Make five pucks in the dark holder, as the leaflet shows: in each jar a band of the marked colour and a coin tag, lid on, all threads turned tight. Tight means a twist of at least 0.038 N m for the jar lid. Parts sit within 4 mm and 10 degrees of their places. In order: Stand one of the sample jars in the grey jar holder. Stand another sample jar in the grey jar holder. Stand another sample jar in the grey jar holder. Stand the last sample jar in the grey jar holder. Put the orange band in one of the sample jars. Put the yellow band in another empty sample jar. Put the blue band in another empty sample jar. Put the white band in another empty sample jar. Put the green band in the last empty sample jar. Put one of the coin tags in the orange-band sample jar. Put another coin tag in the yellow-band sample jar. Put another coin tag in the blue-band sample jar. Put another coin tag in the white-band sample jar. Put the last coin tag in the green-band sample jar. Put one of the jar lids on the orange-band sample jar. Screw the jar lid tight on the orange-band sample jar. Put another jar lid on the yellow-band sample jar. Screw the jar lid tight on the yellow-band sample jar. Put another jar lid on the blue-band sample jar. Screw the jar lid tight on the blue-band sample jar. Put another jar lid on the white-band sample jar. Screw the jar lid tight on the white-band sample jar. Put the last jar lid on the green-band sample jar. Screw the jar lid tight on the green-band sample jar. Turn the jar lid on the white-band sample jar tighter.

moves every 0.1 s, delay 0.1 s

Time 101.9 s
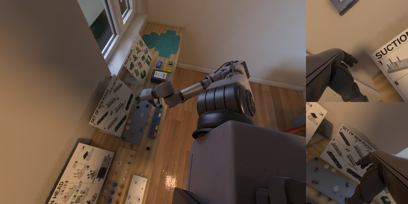C564 R484680335500600500403500525096t515488623i526605624m505606625r484606622l460602603e586610339 L363693157500600500597500475096t515512623i526395624m505394625r484394622l460398603e467643153

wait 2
Rr501490501l500498501
Rr504458494l505476507
Rr505437467l511447495
Rr503451447l512441467
Rr501480455l507464454
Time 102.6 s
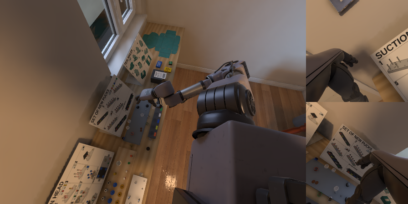C564 R484681335500600500403500525096t515488623i526605624m505606625r488560612l467572609e586610339 L363693157500600500597500475096t515512623i526395624m505394625r484394622l460398603e467643153

Rl501491467
Rr500501493l499502486
Rr500500498l500501494
R497501502500498500500t500504501i500497501m500496500 L506498501
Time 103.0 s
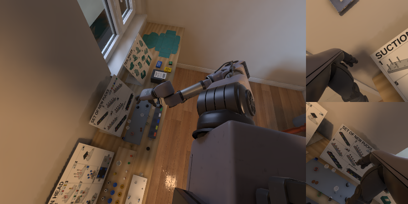C564 R484681335500600500403500525096t515488623i526605624m505606625r489540567l473537563e586610339 L363693157500600500597500475096t515512623i526395624m505394625r484394622l460398603e467643153

R493502504500496500500t500507501i499493501m500493500 L516495502
R488503506500493500500t500509501i499490501m500490500 L529493504
R482505509500489500500t500510500i499490500m500490500 L540489506
R479506511500487500500t500510500i499491500m500489500 L546487507
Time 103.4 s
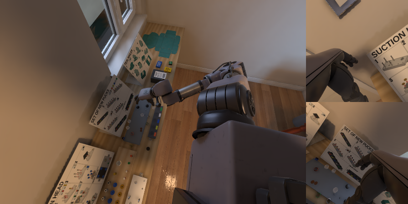C564 R481681337500600500402500519088t515495624i525597626m505599625r489540566l473537560e584612339 L370691158500600500597500475096t515512623i526395624m505394625r484394622l460398603e474646150

R478505511500487500500t500510500i499491500m500489500 L547487507
R478505511500487500500t500510500i499490500m500489500 L548487507
R479505511500487500500t500511500i499490500m500490500 L547487506
R479505512500487500500t500511500i499490500m500490500 L547487506
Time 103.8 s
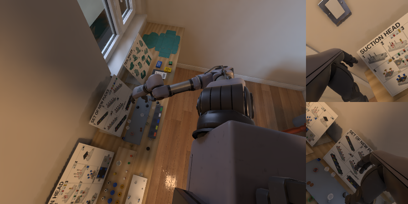C564 R471684342501600500400501499062t515508624i524585626m505585625r489540566l473537560e575620339 L391685162499600499597501475096t515512623i526395624m505394625r484394622l460398603e494650143

R479505511501488500500t500511500i499490500m500489500 L546487507
R478506511501488501500t500510500i499494500m500495500 L547487507
R479506511500487500500t500502500i499494500m500495500 L547487507
R479505512500487500500t500503500m500497500 L547487507
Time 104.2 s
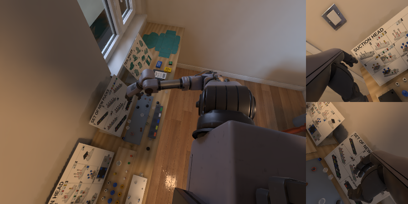C564 R462687346500600500402500479036t515521624i523573626m505573625r489540566l473537560e564628338 L412679165499600500597501475096t515512623i526395624m505394625r484394622l460398603e512649137

R478505512500487500500i500496499 L548487507
R482505509500489500500t501511498i500494498m500495498r500500497l500500498 L541489506
R486503507501491500500t500501500i500501500m500499500r500500499l500501500 L531491505
R492502505501495500500r500500501 L518495503
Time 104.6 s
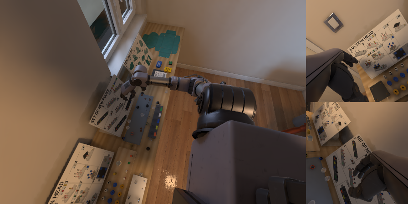C564 R453689351500600499408500461027t515526624i522567625m505569625r489540565l473537559e550634336 L432673168499600500597501475096t515512623i526395624m505394625r484394622l460398603e530646136

Ri500503501m500502501l500500501 L508498501
Rr500500501
hold
R500500500
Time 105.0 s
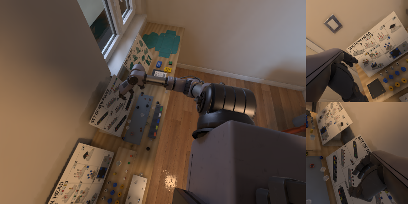C564 R451689352500600500410500457029t515525624i522569626m505569625r489540566l473538560e546635336 L437672168500600500597500475096t515512623i526395624m505394625r484394622l460398603e534645136

B498499502
B493495508
B486489516
B478483523
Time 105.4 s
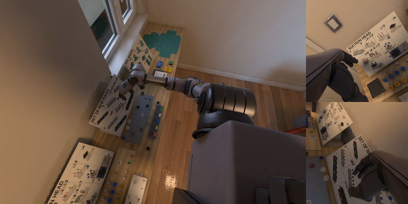C564 R451689352500600500410500456030t515524624i522569626m505569625r489540566l473538560e547635336 L437672168500600500597500476096t515512623i526395624m505394625r484394622l460398603e535645136

B472479530
R501500500 B466475537
B461470543
B457466547
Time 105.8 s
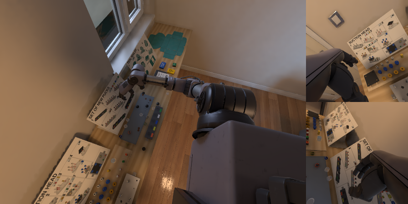C563 R455689352500600500411500455030t515524624i522569626m505569625r489540566l473538560e552635338 L445672168500600500597500477096t515512623i526395624m505394625r484394622l460398603e544645138

B452462553
B449460556
B447458559
B447457560
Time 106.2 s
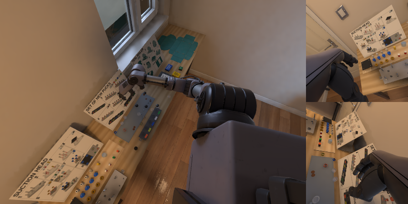C563 R457684353500600500410500456030t515524624i522569626m505569625r489540566l473538560e553630337 L445666169500600500597500476096t515512623i526395624m505394625r484394622l460398603e542639137

B447457560
B447458559
B448459558
B451461555
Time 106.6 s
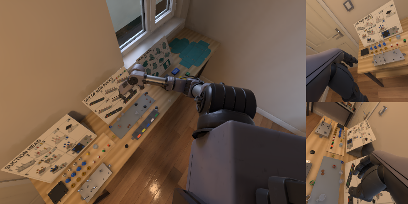C563 R457689354501600500410501455030t515524624i522569626m505569625r489540566l473538560e553635338 L446672169500600500597500477096t515512623i526395624m505394625r484394622l460398603e543644138

B455465550
B458467546
B464472540
B470476534
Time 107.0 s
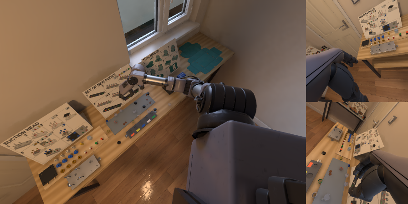C564 R454688353501600500411501455030t515524624i522569626m505569625r489540566l473538560e550634338 L444671169500600500597500477096t515512623i526395624m505394625r484394622l460398603e541643138

B476482527
B482487519
B488492513
B495496506
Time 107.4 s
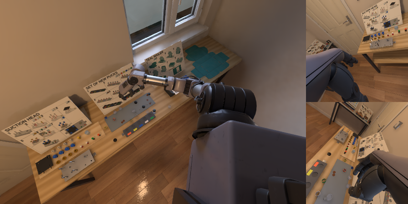C563 R454689358500600500410500456030t515524624i522569626m505569625r489540566l473538560e550635342 L441671174500600500597500476096t515512623i526395624m505394625r484394622l460398603e539644143

hold
hold
hold
hold
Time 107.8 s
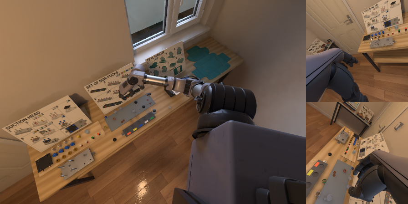C564 R459688353500600500410500457030t515524624i522569626m505569625r489540566l473538560e555633337 L445670169500600500597500475096t515512623i526395624m505394625r484394622l460398603e543643137

hold
R500501500 L500501500
R500506500e500506500 L500506500e500506500
R500512500e500512500 L500512500e500513500
R500518500e500518500 L500518500e500518500
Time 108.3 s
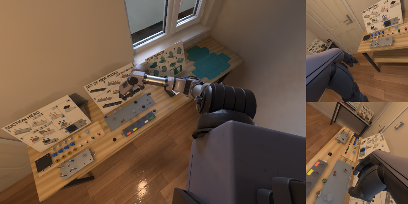C564 R459689353500600500410500457030t515524624i522569626m505569625r489540566l473538560e555634337 L445671169500600500597500475096t515512623i526395624m505394625r484394622l460398603e543643137

R500522500e499520499 L500521500e501519501
R500525500e499522497 L500525500e502520502
R500522500e500521499 L500523500e501520501
R500519500e500520500 L500520500e500520500
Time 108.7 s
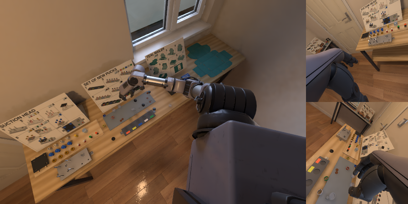C563 R455690355500600500410500457030t515524624i522569626m505569625r489540566l473538560e550634338 L441673171500600500597500475096t515512623i526395624m505394625r484394622l460398603e539643140

R500519500e500520500 L500519500e500520500
R500520500e500520500 L500520500e500520500
R500521500e500521500 L500521500e500521500
R500520500e500520500 L500520500e500520500
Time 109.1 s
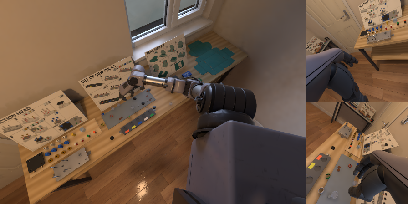C564 R455691355500600500409500457030t515524624i522569626m505569625r489540566l473538560e550635336 L440674170500600500597500475096t515512623i526395624m505394625r484394622l460398603e538644139

R500520500e500520500 L500520500e500520500
R500520500e500520500 L500519500e500520500
R500519500e500520501 L500519500e500520499
R500519500e500520500 L500520500e500520500
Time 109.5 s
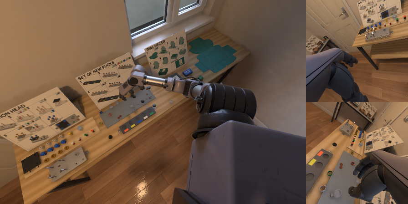C562 R456691358500600500410500457030t515524624i522569626m505569625r489540566l473538560e552634341 L443673174500600500597500475096t515512623i526395624m505394625r484394622l460398603e541643143

R500519500e500520500 L500520500e500520500
R500521500e500520500 L500520500e500520500
R500518500e501519501 L500518500e499520499
R500513500e502517503 L500513500e498519496
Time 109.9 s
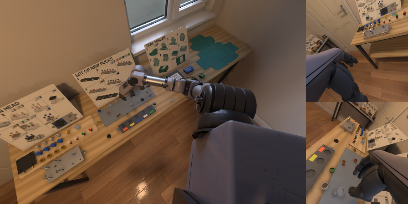C564 R458689354500600500409500458030t515524624i522569626m505569625r489540566l473538560e553633336 L442672170500600500597500474096t515512623i526395624m505394625r484394622l460398603e539642138

R500507500e502510503 L500507500e498512497
hold
hold
hold
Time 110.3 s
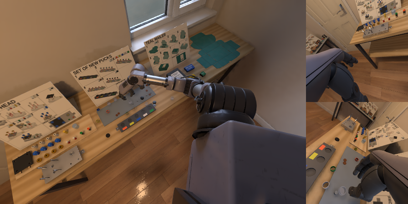C563 R457684354500600500409500458030t515524624i522569626m505569625r489540566l473538560e553630336 L441666170500600500597500474096t515512623i526395624m505394625r484394622l460398603e538639137

hold
hold
R500504502
R500509503
R500516505 L500500500
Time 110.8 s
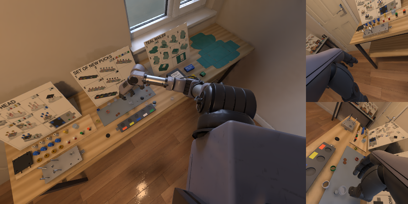C563 R457685354500600500409500458030t515524624i522569626m505569625r489540566l473538560e552630336 L441666170500600500597500474096t515512623i526395624m505394625r484394622l460398603e539639137

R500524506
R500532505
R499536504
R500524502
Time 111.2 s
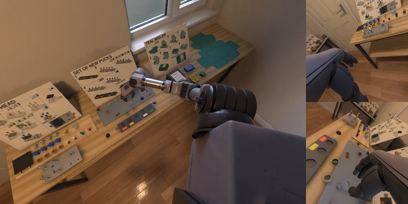C563 R457697357500600500409500458030t515524624i522569626m505569625r489540566l473538560e548633332 L441666170500600500597500474096t515512623i526395624m505394625r484394622l460398603e539639137

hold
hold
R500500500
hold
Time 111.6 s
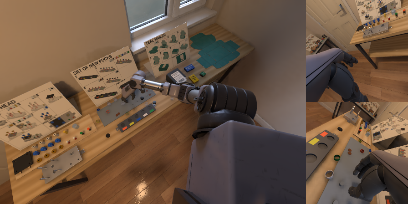C564 R456704356500600500410500457030t515524624i522569626m505569625r489540566l473538560e546638330 L442669169500600500597500475096t515512623i526395624m505394625r484394622l460398603e539642137

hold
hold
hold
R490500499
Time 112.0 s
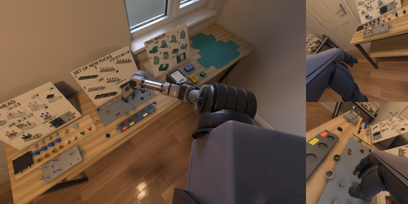C563 R457701357500600500409500458030t515524624i522569626m505569625r489540566l473538560e546635330 L441666170500600500597500474096t515512623i526395624m505394625r484394622l460398603e539639137

R478500498
R466500497
R460500497
R465499497
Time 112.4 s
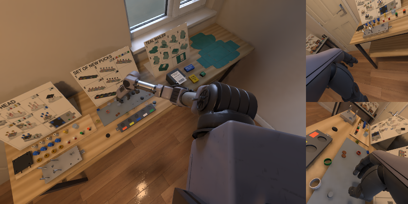C563 R446701356500600500409500458030t515524624i522569626m505569625r489540566l473538560e536637327 L441666170500600500597500474096t515512623i526395624m505394625r484394622l460398603e539639137

R474499498
R486500499
hold
hold
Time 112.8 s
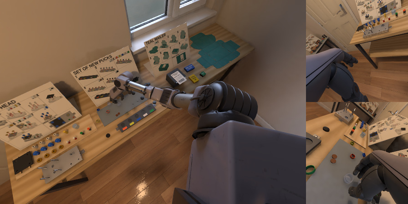C563 R436701355500600500409500458030t515524624i522569626m505569625r489540566l473538560e522636324 L441666170500600500597500474096t515512623i526395624m505394625r484394622l460398603e539639137

hold
R498502492
R495503486
R496505489
